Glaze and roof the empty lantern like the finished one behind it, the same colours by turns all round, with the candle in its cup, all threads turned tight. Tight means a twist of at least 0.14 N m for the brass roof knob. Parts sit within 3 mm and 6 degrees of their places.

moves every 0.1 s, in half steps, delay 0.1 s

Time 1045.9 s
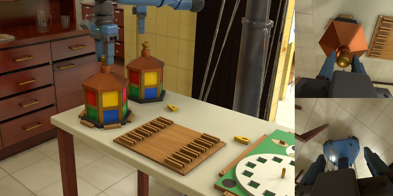C522 R493584682500600500495500600094e565549708 L464581527500600499573500432041e531520570

L500498500500436500500
L500498500500410500500
L500500500500398500500
L500500500500396500500
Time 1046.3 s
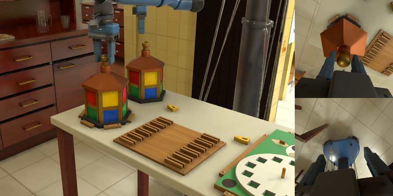C522 R493584682500600500495500600094e565549708 L464581527500600500598500478041e531520570

L502500500500396500500
L500498500500396502500
L500498500500394502500
L500500500500394500500
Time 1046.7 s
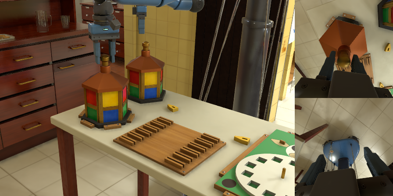C522 R493584682500600500495500600094e565549708 L464581527500600500584500554041e531520570

L502500500500396500500
L500500502500396500500
L500500502500396500500
L500498500500396500500
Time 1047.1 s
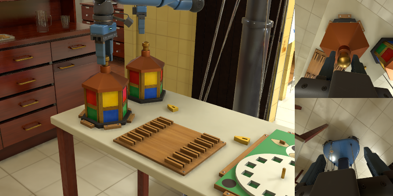C522 R493584682500600500495500600094e565549708 L464581527500600500520500598041e531520570

L502498500500396500500
L502500500500394500500
L500500500500394502500
L500498500500396502500
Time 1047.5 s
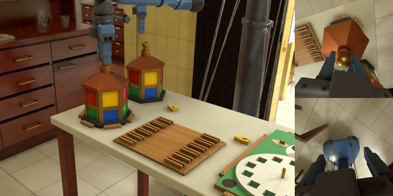C522 R493584682500600500495500600094e565549708 L464581527501600500453501588041e531520570

L500500500500396500500
L500500500500396500500
L500498500500396500500
L502498500500394500500
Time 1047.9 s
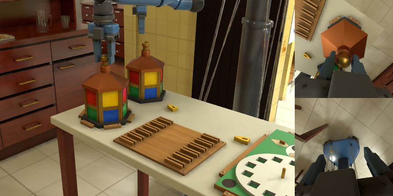C522 R493584682500600500495500600094e565549708 L464581527500600500402500519041e531520570

L500500500500394502500
L500500500500402502500
L500500500500440500500
L500498500500480500500
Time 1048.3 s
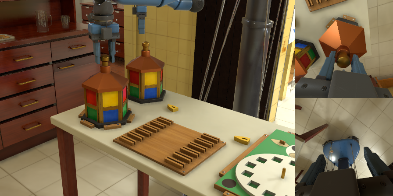C522 R493584682500600500495500600094e565549708 L464581527500600500414500448041e531520570

L500498502500496500500
L502500502500500500460
hold
hold
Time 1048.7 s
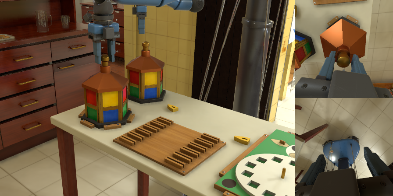C522 R493584682500600500495500600094e565549708 L464581528500600500416500445041e531520570

hold
hold
hold
L500500500500502500500
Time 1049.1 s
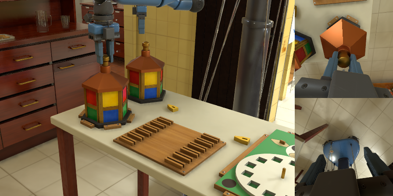C522 R493584682500600500495500600094e565549708 L464581528500600500416500445029e531520570

L500500500500516500500
L500502500500534500500
L500502500500562500500
L500502500500588500500
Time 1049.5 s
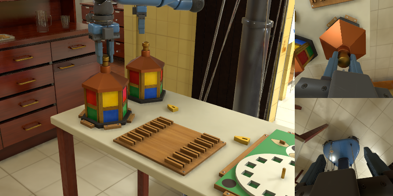C522 R493584682500600500495500600094e565549708 L464581528500600500408500462029e531520570

L500502500500600500500
L500502500500602500500
L500502500500604500500
L500502500500604498500
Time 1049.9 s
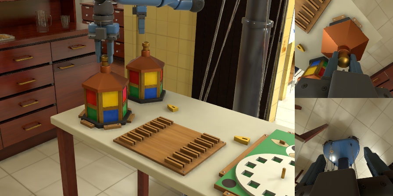C522 R493584682500600500495500600094e565549708 L464581528500600500406500535029e531520570

L500502500500602498500
L500502500500602500500
L500502500500602500500
L500502498500602500500
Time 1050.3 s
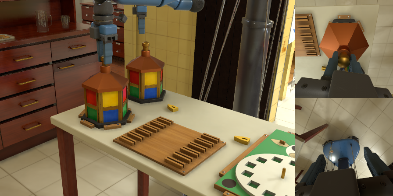C522 R493584682500600500495500600094e565549708 L464581528500600500458500591029e531520570

L500502498500602500500
L500502500498604500500
L500502500498602500500
L500502498500602498500
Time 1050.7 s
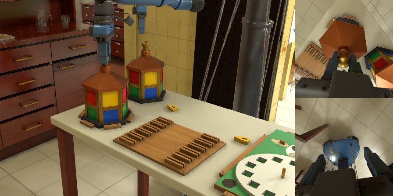C522 R493584682500600500495500600094e565549708 L464581528500600500533500594029e531520570

L500502498500602500500
L500500498500604500500
L500500498498604500500
L500500498498598500500
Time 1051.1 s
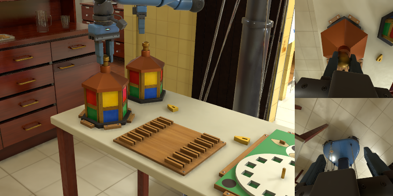C522 R493584683500600500495500600094e565549708 L464581528500600500589500545030e531520570

L500502500500562500500
hold
L500500500500506500500
hold
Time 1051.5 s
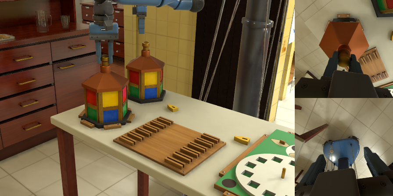C522 R493584682500600500495500600094e565549708 L464581527500600500599500511029e531520570

hold
L500500500500502500540
L500500500500502500540
L500500500500502500540
L500500500500502500540
L500500500500502500540
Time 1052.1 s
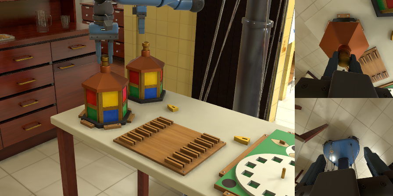C522 R493584682500600500495500600094e565549708 L464581527500600500600500510040e531520570

L500500500500502500531
L500500500500500500500
hold
L502494502500500500523
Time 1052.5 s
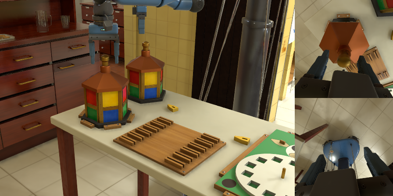C522 R493584682500600500495500600094e565549708 L464581527500600500600500510071e531520570

L504476504
L510458508
L531452525
L553460542
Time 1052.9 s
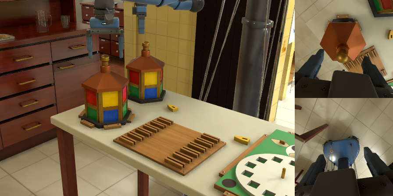C522 R493584682500600500495500600094e565549708 L465575529500600500600500509094e532521571

L570486556
L578512562
L580532564
L578542562
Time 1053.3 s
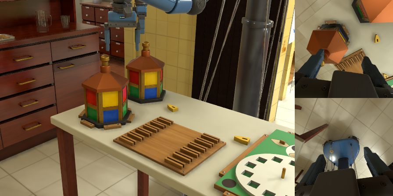C522 R493584682500600500495500600094e565549708 L483575543500600499600500509094e549538582

L574546560
L568544556
L553534542
L537522527
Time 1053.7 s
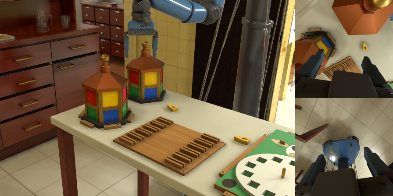C522 R493584682500600500495500600094e565549708 L497584554500600499600500509094e564547592

L518510515
L504504504
hold
hold
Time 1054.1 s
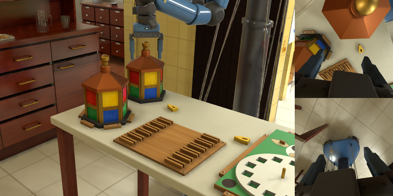C522 R493584682500600500495500600094e565549708 L499585556500600500600500509094e566548594

hold
hold
hold
hold
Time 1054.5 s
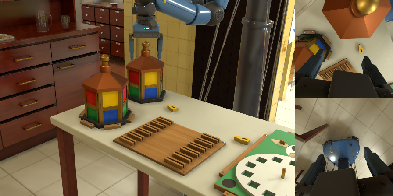C522 R493584682500600500495500600094e565549708 L499585556500600500600500509094e566548594

hold
hold
hold
hold
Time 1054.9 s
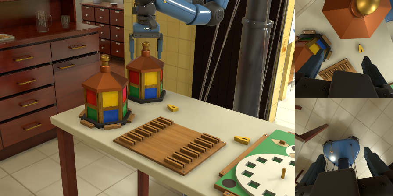C522 R493584682500600500495500600094e565549708 L499585556500600500600500509094e566548594

hold
hold
hold
hold
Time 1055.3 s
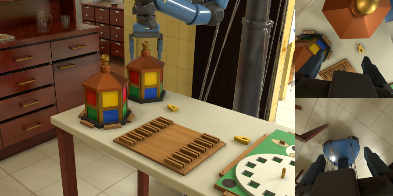C522 R493584682500600500495500600094e565549708 L499585556500600500600500509094e566548594

done
